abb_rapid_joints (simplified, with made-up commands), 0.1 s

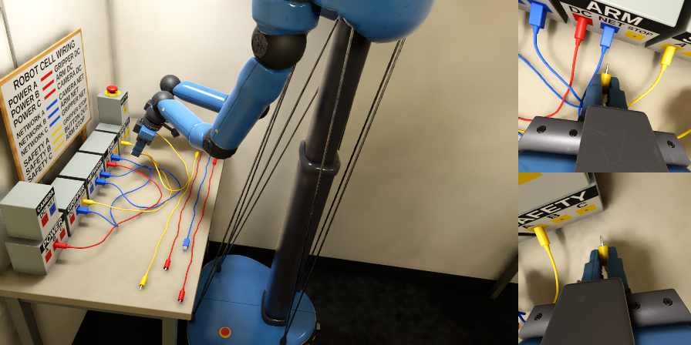R joints 11 -3 100 1 -73 -2, 500 -292 897, 40 -6 -91, -15 -99 0, 12. L joints -47 19 73 -20 -77 54, 492 -118 904, 41 4 -91, 9 -100 -1, 12. Torso joints 802. Base. Camera 123 1029 1711, -5 -81 -58, -99 -4 15
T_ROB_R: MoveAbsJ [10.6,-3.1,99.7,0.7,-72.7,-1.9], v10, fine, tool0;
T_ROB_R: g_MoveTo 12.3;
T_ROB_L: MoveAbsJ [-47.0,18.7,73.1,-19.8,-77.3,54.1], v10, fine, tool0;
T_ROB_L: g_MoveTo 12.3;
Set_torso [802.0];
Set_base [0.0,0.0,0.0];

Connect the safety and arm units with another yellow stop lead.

T_ROB_R: MoveAbsJ [11.5,-0.7,95.8,4.2,-71.6,-10.7], v200, fine, tool0;
T_ROB_R: g_MoveTo 0.0;
T_ROB_L: MoveAbsJ [-46.3,23.8,63.0,-18.4,-70.3,50.3], v500, fine, tool0;
T_ROB_L: g_MoveTo 0.0;
